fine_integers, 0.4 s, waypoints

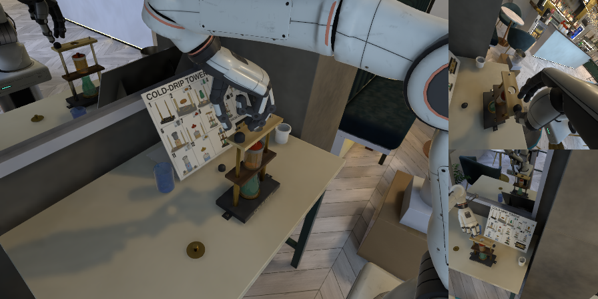R 552 -61 312, 0 0 -100, -62 -78 0, 35, tips 20 39 176, 34 94 178, 9 95 177, -14 57 86, -31 56 79. Base. Camera 221 393 689, 49 -60 -64, -76 -65 2
55241,-6098,31156,-29635,10367,-8,3456,1979,3860,17565,3350,9377,17796,894,9514,17696,-1405,5727,8625,-3105,5638,7884,0,0,0

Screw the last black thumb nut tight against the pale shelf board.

61938,-10910,31156,-30038,9088,158,3399,2121,3899,17604,3391,9417,17795,934,9461,17735,-1416,5768,9241,-3077,5670,8277,-11,-36,3
